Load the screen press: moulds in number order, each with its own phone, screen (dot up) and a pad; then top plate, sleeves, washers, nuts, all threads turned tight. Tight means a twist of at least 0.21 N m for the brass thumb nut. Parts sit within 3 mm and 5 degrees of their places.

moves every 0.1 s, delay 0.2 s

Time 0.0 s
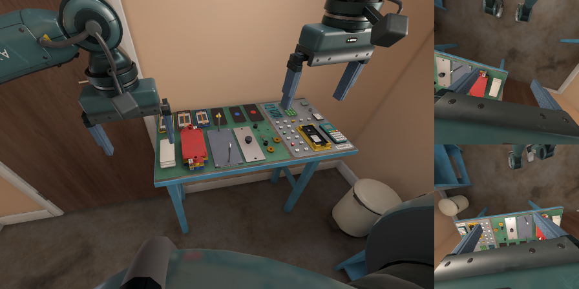C544 R547554331501600501404501472110e604492282 L461571318500600499404500471110e398531280 E484544

hold
B503498500
B510494498
B519489497
B529483495
B537478494
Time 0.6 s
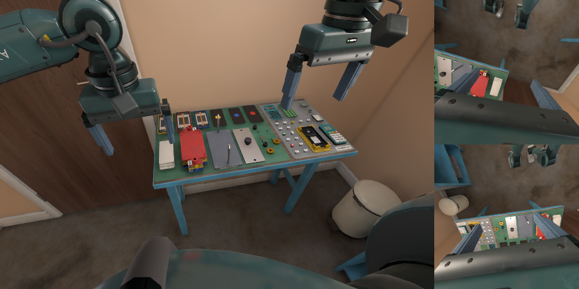C544 R547553331501600501404501472110e604492281 L461571318500600500404500471110e398531279 E484544

B544473493
B549470492
B553468491
B556467491
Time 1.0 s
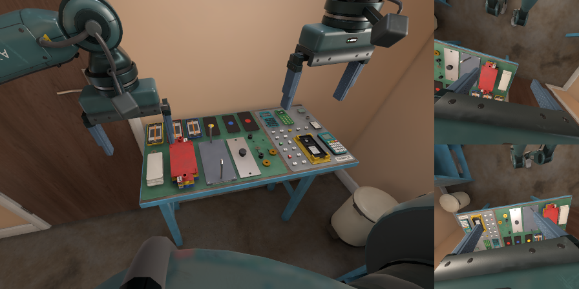C544 R547553331501600501404501472110e603492279 L461571318500600500404500471110e397531277 E484544

B557466491
B556466491
B553468491
B549471492
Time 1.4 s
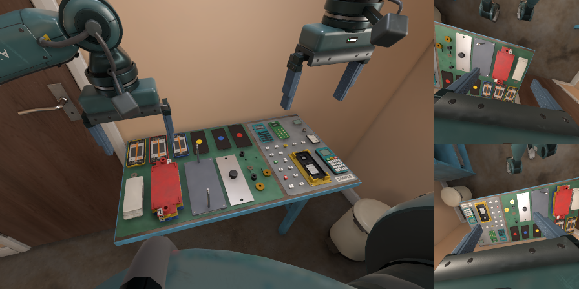C544 R547554331501600501404501472110e603492278 L461571318500600499404500471110e397531276 E484544

B544474493
B536478494
B528483495
B519489496
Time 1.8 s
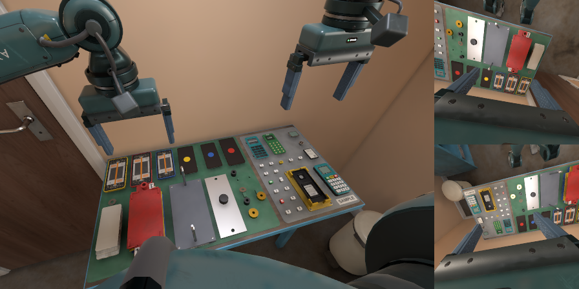C544 R547554331501600500404501472110e603492279 L461571318500600499404500471110e397531277 E484544

B509494498
hold
hold
hold
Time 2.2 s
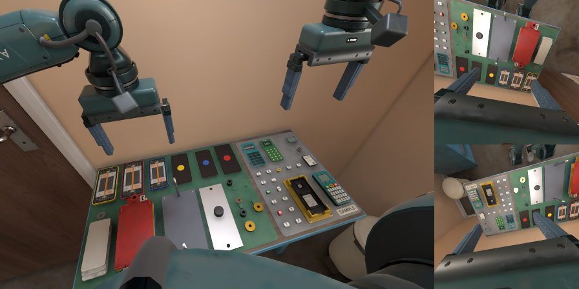C544 R547554331501600500404501472110e604492281 L461571318500600499404500471110e398531280 E484544

hold
hold
hold
hold
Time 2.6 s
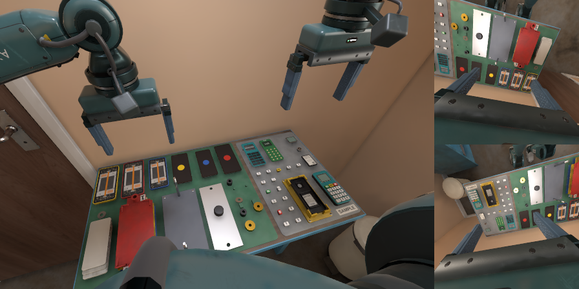C544 R547554331501600501404501472110e604492282 L461571318500600499404500471110e398531280 E484544

R500503500 L500503500
R500510500e500509500 L500510500e500509500
R500518500e500518500 L500518500e500518500
R500523500e500523500 L500524500e500523500
R500525500e500523501 L500525500e500524500
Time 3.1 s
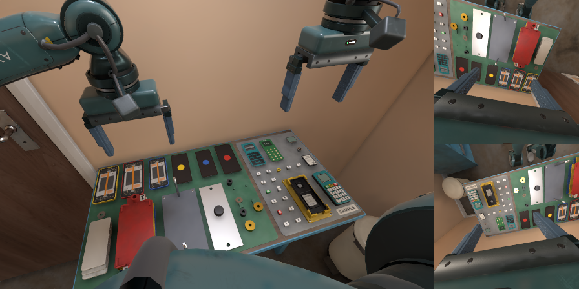C544 R547554331501600501404501472110e604492282 L461572318500600500404500471110e398532280 E484544

R500524500e500522501 L500523500e500523500
R500520500e500521500 L500520500e500521500
R500513500e499518498 L500514500e501516500
Re499509499
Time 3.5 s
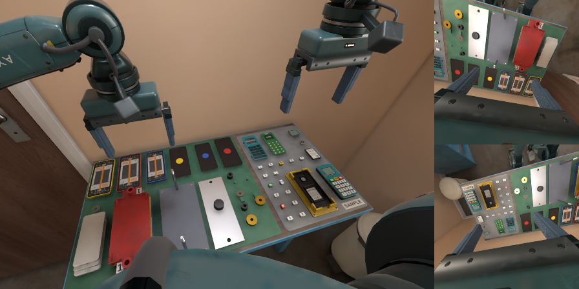C544 R547555331501600501404501472110e604492282 L461573318500600499404500471110e398532280 E484544

R500500500
hold
hold
hold
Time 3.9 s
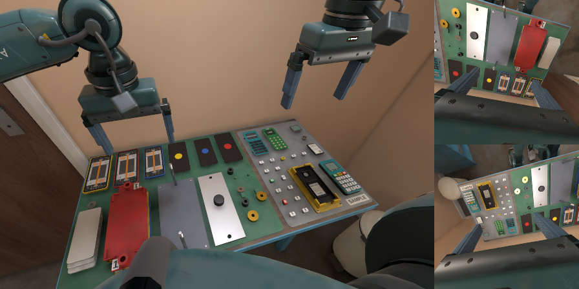C544 R547553331501600501404501472110e604492282 L461571318500600499404500471110e398531280 E484544

E504500
L500500500 E522498
E546496
E562494
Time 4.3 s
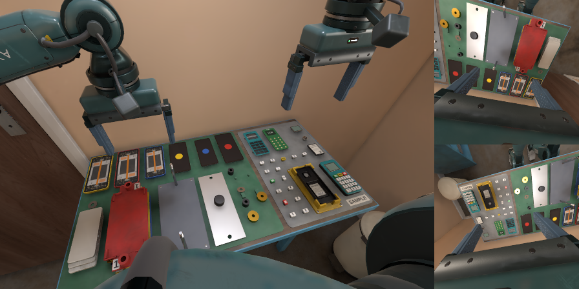C544 R548554331501600501404501473110e604492281 L461571318500600499404500472110e399531281 E484544

E558495
hold
hold
hold
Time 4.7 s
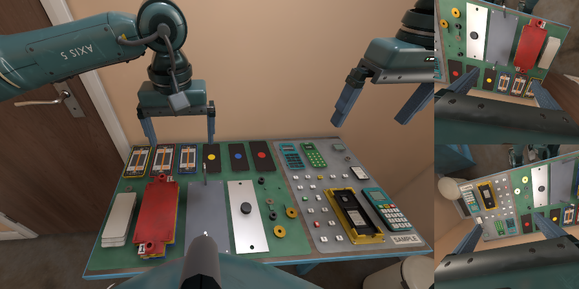C543 R570554317501600501400501496110e613492255 L483572325500600499400500495110e413532303 E498543

hold
hold
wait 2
L494501500
L485502500
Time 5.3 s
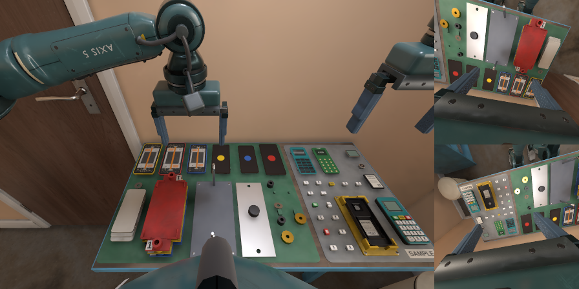C543 R573554314501600501400501500110e614492251 L486572325500600499400500499110e416532306 E500543

L472503500
L461503500
L455504500
L453505500
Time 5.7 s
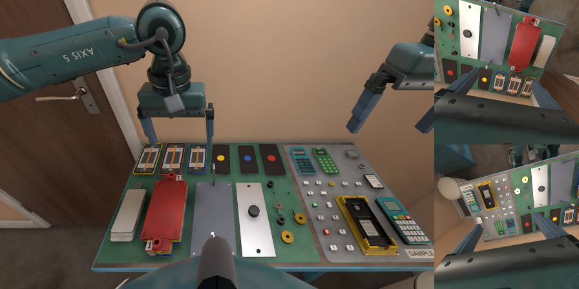C543 R573554314501600500400501500110e614492251 L478573325500600500400500499110e410533304 E500543

L452505500
L452505500
L454505500
L457504501
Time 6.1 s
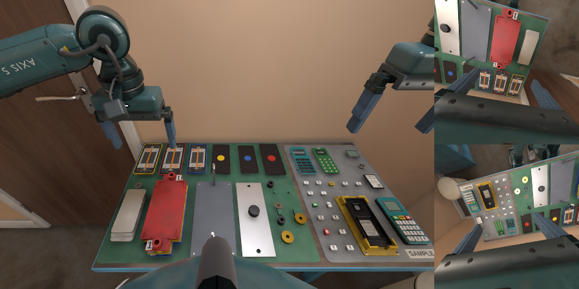C543 R573554314501600501400501500110e614492251 L457575325500600500400500499110e394536294 E500543

L468503501
L480502500
L491501500
L498500500501501500500
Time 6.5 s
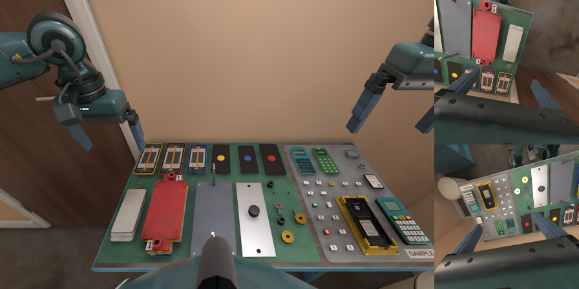C543 R573554314501600501400501500110e614492251 L441576325500600499400500499110e383539283 E500543

hold
hold
L500500500
R501500500
